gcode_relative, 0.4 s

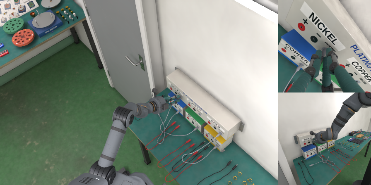R 403 -564 1012, 0 -89 -46, 0 -46 89, 15. Base. Camera -430 100 2564, 53 -27 -80, -60 -79 -14

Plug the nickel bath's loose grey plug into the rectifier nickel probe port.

G91 G1 X4.6 Y11.9 Z-5.0 A1.5 B-0.1 C0.5 S0.0
M100 (base) 0.0 -0.1 -0.1
